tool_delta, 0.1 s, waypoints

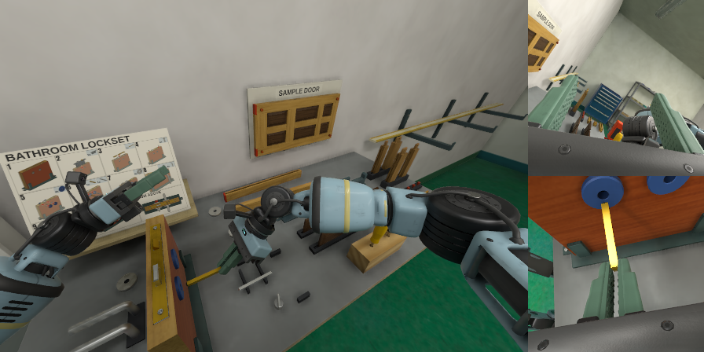R -96 437 250, -63 70 -33, -47 0 88, 7. L -233 238 352, 79 -36 50, 37 -38 -85, 78. Base. Head 2 35. Camera 1429, 0 57 82, 100 0 0

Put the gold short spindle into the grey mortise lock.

R512498510500499500494 L500501499 B500500500 E501496
